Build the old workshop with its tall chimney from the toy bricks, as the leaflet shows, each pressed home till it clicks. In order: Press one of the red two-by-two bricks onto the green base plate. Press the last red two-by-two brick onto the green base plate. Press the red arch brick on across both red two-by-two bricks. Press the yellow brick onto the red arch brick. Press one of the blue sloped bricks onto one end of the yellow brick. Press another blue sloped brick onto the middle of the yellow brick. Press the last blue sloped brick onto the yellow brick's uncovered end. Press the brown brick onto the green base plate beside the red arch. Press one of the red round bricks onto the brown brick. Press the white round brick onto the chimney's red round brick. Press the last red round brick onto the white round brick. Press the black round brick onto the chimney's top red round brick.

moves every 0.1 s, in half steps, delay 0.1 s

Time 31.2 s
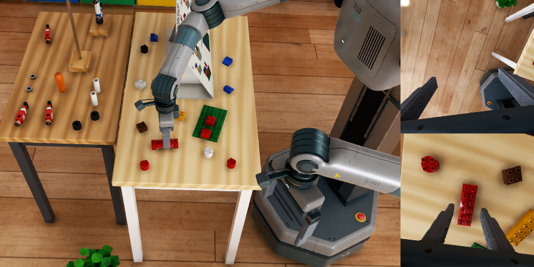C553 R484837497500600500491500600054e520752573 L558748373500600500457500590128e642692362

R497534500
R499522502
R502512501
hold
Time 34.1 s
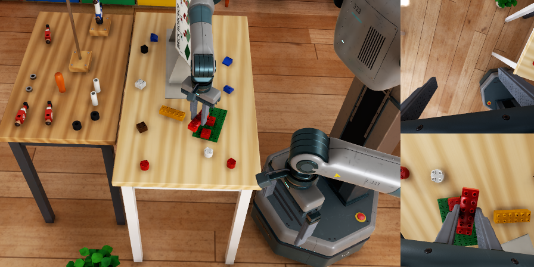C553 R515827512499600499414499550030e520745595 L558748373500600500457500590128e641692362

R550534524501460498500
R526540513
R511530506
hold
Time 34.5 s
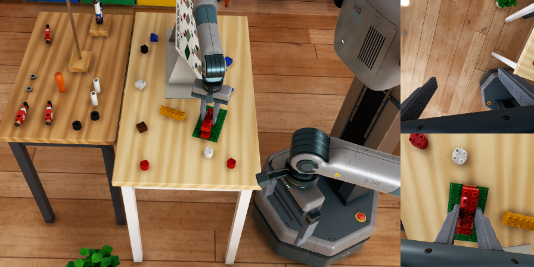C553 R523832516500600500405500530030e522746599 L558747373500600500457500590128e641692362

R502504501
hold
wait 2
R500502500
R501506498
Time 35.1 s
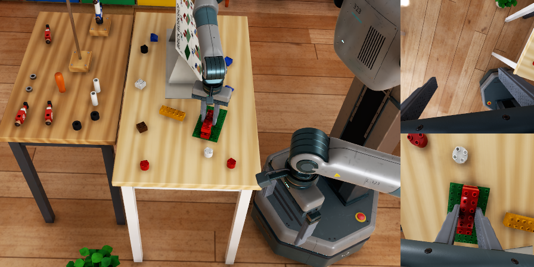C553 R523833516500600500405500530030e522747599 L558748373500600500457500590128e641692362

R501510498
R502512501
R502512501
R502514501
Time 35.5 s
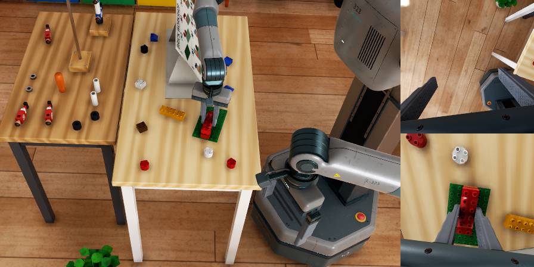C553 R523835515500600500405500530030e522748598 L558748373500600500457500590128e641692362

R502516501
R502520501
R502524501
R502526501
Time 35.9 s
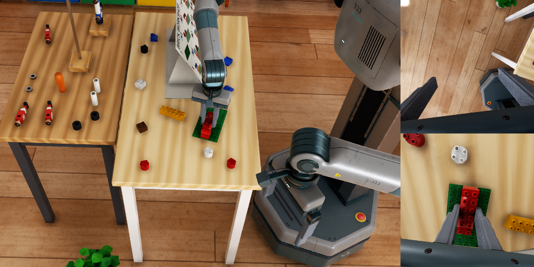C553 R523836515499600501405499530031e523749598 L558747373500600500457500590128e641692362

hold
hold
R502510504
R502500504
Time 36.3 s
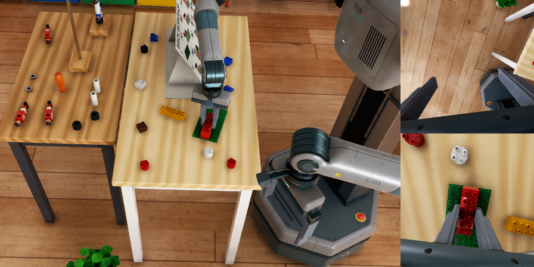C553 R523837515500600500405500530030e523750598 L558747373500600500457500590128e641692362

hold
R502498504
hold
hold
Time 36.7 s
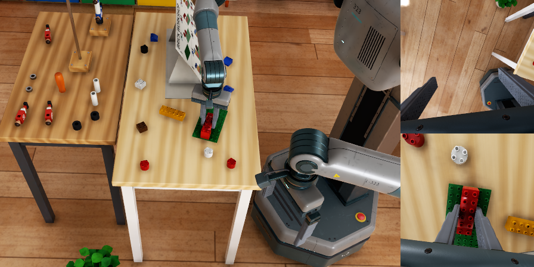C553 R523837515500600500405500530030e523750598 L557748373500600500457500590128e641692362

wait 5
R500498503
hold
hold
R502498501500500500524
hold
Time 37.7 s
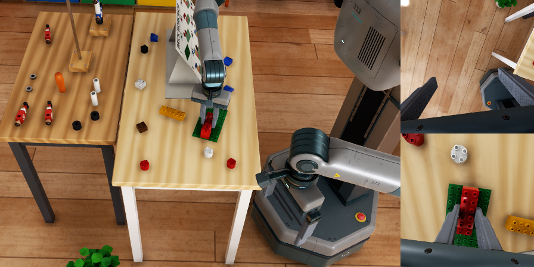C553 R523837516500600500405500530030e523750598 L558747373500600500457500590128e641692362

hold
hold
R502490501
R502476501500498500500
R497462500500492500500
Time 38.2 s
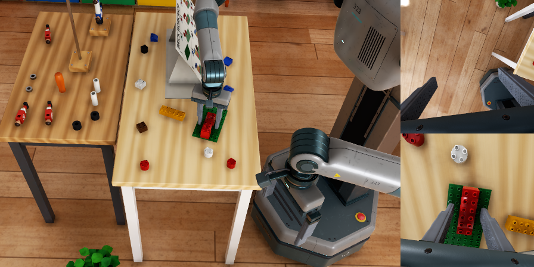C553 R523837515500600500405500530054e523750598 L558748373500600500457500590128e641692362

R492454501500482500500
R480456499500466500500
R470464499500448500500
R462474500500434500491e486464492
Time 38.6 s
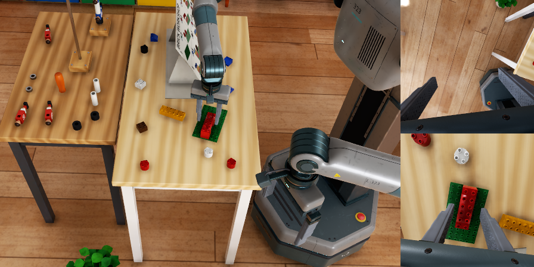C553 R522831515500600500403500524054e522746599 L558748373500600500457500590128e641692362

R454480500500426500500
R446484503500422500500
R437490506500420500500
R423498510500420500500
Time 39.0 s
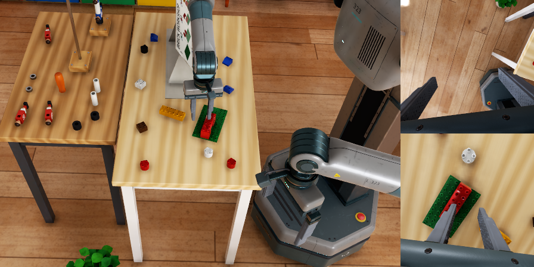C553 R515827515500600500402500482045e520740598 L558748373500600500457500590128e641692362

R410510518500420500500
R407520534500420500500
R417530554499420502500
R436534572499422502500
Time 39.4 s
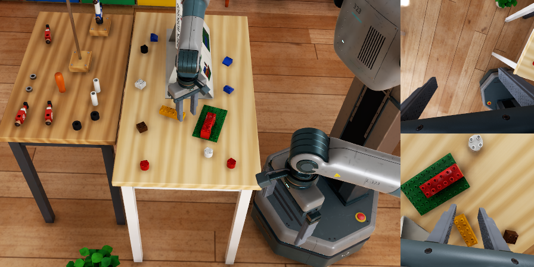C553 R501828517501600500420501440045e519737598 L558748373500600500457500590128e641692362

R456534582499426502500
R474530579502438501500
R486528560502456501500
R491522537502474501500
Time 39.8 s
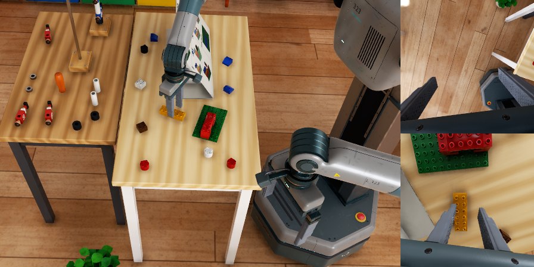C553 R491834529500600500451500413045e521737604 L558747373500600500457500590128e642692362

R496512518499488502500
hold
hold
R503498500500500500500
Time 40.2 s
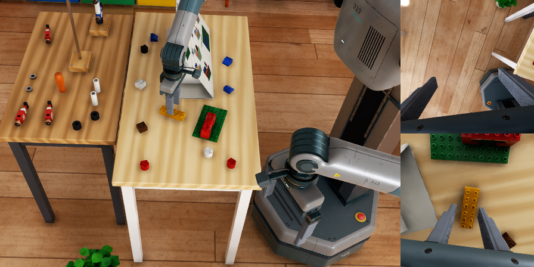C553 R490837534500600500462500408045e522737607 L557748373500600500457500590128e641692362

hold
R501500498
R498512499
R497526498
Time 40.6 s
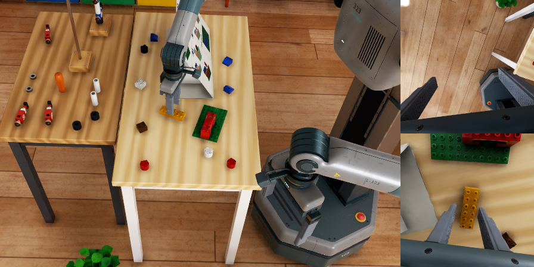C553 R490837534500600500462500408045e522738607 L558747373500600500457500590128e641692362

R497536498
R498536499
R500524500
R502512501
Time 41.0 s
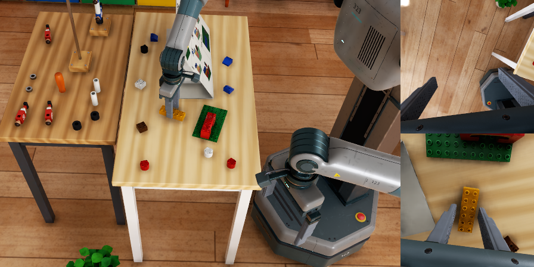C553 R490842533500600500462500408045e522740605 L558748373500600500457500590128e641692362

hold
R502500501500500500460
R502498501500500500460
R502498501500500500469
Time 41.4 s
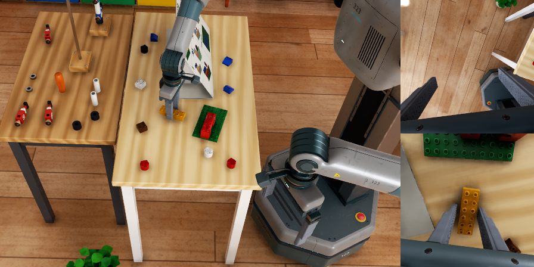C553 R490844533500600500462500408031e522741605 L558747373500600500457500590128e641692362

hold
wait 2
R502482501e495488496
R503466500500496500500
R509456495500486500500
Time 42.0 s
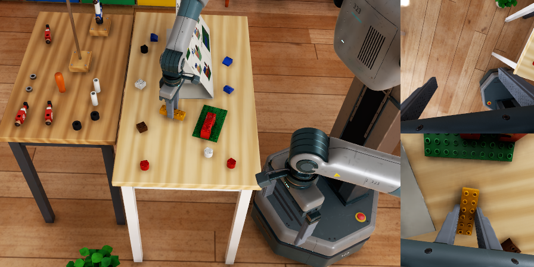C553 R490843534500600500462500408030e522741605 L558747373500600500457500590128e641692362

R520454491500472500500
R534456483500452500500
R540458478500436500500
R548458474500426500500
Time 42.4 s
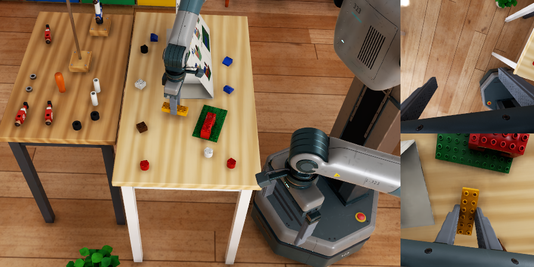C553 R493835532500600500479500402030e521737606 L558748373500600500457500590128e641692362

R552460473500424500500
R559462470500422500500
R563468468501422498500
R566474468501422498500e489484476
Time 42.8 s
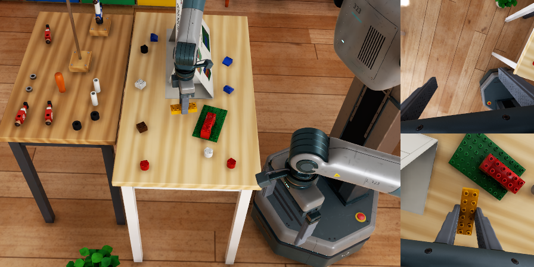C553 R501829527499600500523500403030e520733606 L558748373500600500457500590128e641692362

R563480468501422498500e487482472
R560484469500422500500e488486473
R558486472500422500500
R557486473500422500500
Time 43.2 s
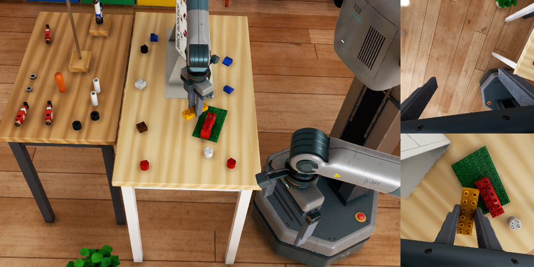C553 R511826521500600500563500422030e518730602 L558748373500600500457500590128e641692362

R554490474500422500500
R550494476498430499500
R542500479500440500500
R531514486500458500500
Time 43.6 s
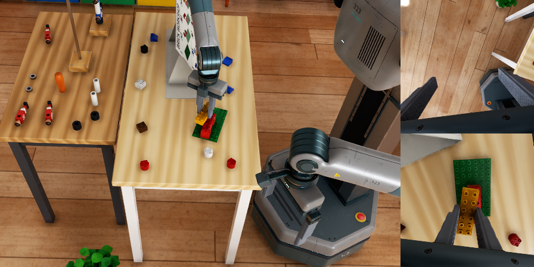C553 R519825517500600500588500452030e517729598 L558747373500600500457500590128e641692362

R519524492500474500500
R510522497
hold
R502504501
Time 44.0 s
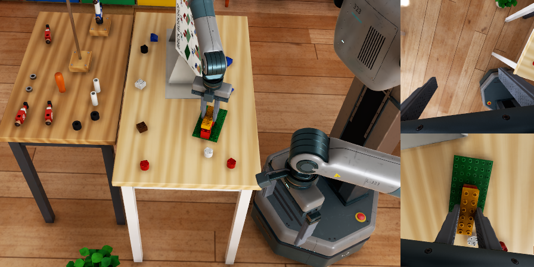C553 R523828515500600500595500470030e517731595 L558748373500600500457500590128e641692362

hold
R502500501500500500500
hold
R500500503
R502504504
R502508504
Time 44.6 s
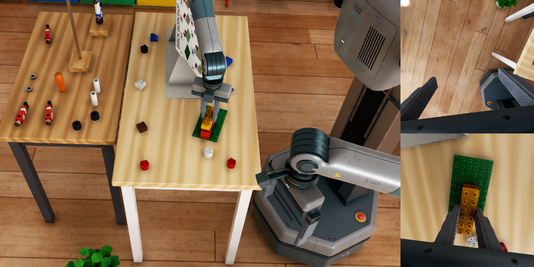C553 R523829515500600500595500470030e517731595 L558748373500600500457500590128e641692362

R502512504
R503514502
R502514501
R502516501
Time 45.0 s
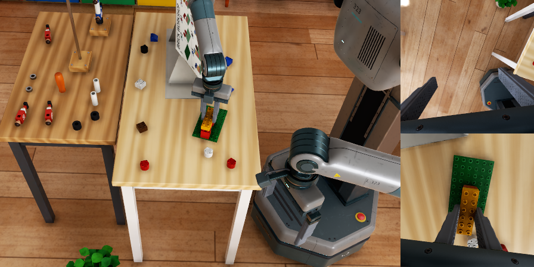C553 R523830516500600500595500470030e517732595 L558748373500600500457500590128e641692362

R502520501
R502522501
R502528501
R502530501
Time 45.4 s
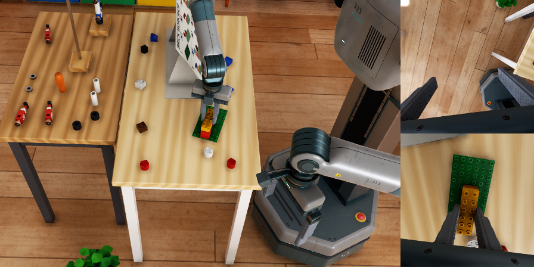C553 R523832516500600500595500470030e517733595 L558747373500600500457500590128e641692362

hold
R502520501
R503506502
R503500502
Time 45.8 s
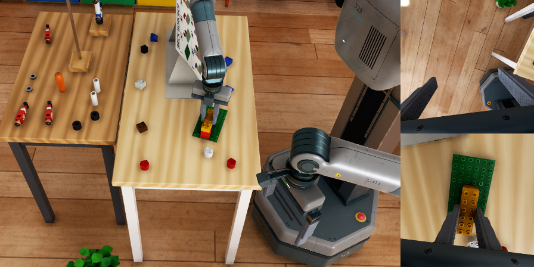C553 R523833516500600500595500470030e517734594 L558748373500600500457500590128e641692362

hold
hold
hold
hold
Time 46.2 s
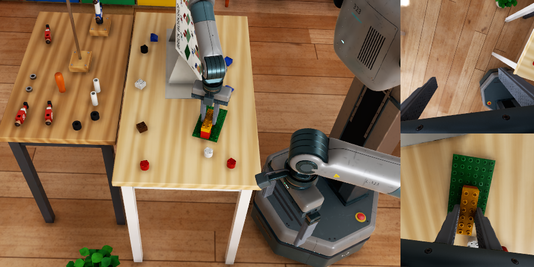C553 R523833516500600500595500470030e517734595 L557748373500600500457500590128e641692362

hold
R502500501500500500524
hold
hold
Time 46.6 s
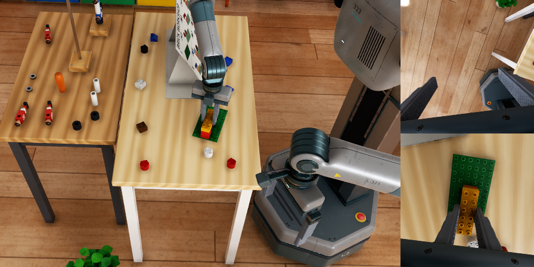C553 R523833516500600500595500470032e517734595 L558747373500600500457500590128e641692362

hold
R502496501
R502482501
R502464504
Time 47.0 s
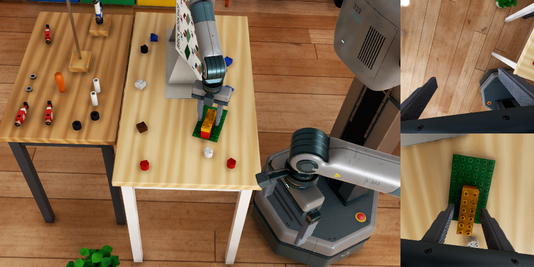C553 R523833516500600500595500470054e517734595 L558747373500600500457500590128e641692362

R503444510
R505432522500502500500
R514440547500506500500e506458551
R521456573500508500500
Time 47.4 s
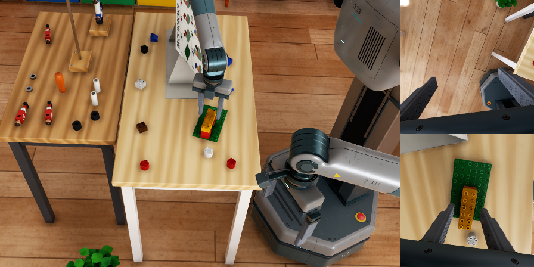C553 R524824518500600500595500469054e517730597 L558748373500600500457500590128e641692362

R529478602500512500500
R533492620500512500500
R535500630500514500500
R537504634501514498500
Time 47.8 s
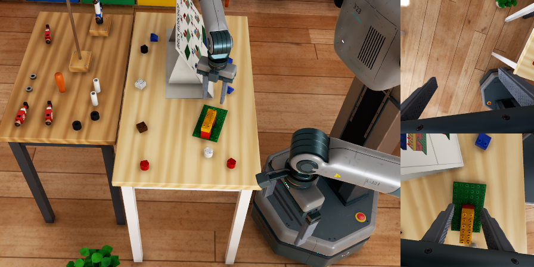C553 R528820534499600500593501464054e521725612 L558748373500600500457500590128e641692362

R535504633501514498500
R537506631501514498500
R537508631500514500500
R538510632500514500500
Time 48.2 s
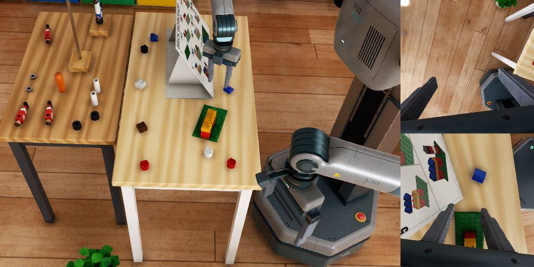C553 R533821555500600500590500456054e533724633 L558747373500600500457500590128e641692362

R537510634500514500500
R537510631500514500500
R537512631500514500500
R537514631501514498500
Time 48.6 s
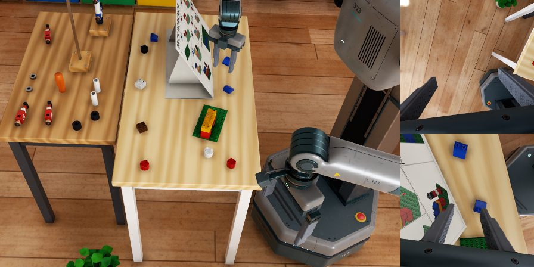C553 R539823577500600499586500449054e550721652 L558747373500600500457500590128e641692362

R536520628503514500500
R534528624503514500500
R529542605502512501500
R523554584500508500500
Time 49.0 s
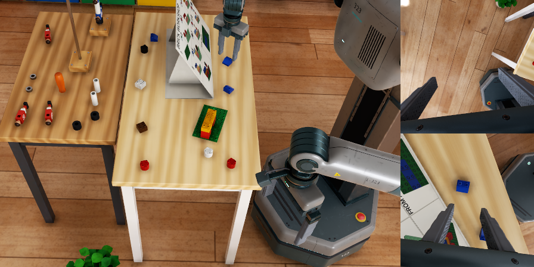C553 R545827598500600500582500442054e568716666 L558747373500600500457500590128e641692362

R516556554
R509550530500502500500
R506532512
hold
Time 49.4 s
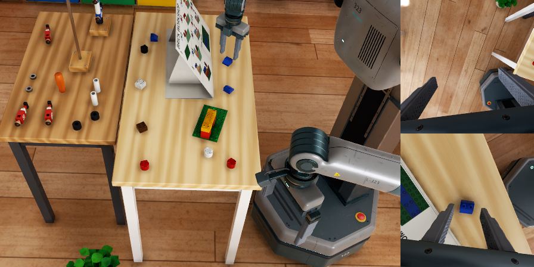C553 R547836607500600500580499440054e574715668 L557747373500600500457500590128e641692362

hold
hold
hold
hold
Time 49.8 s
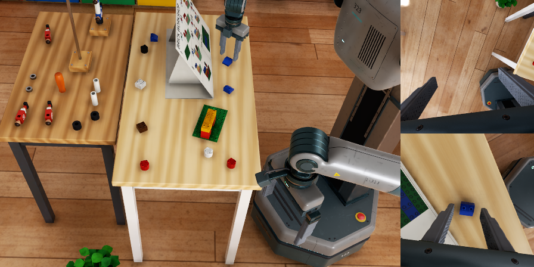C553 R547837608500600500580500440054e573715668 L558747373500600500457500590128e641692362

hold
hold
R501498498
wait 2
R500514497
R497528495
R498536496
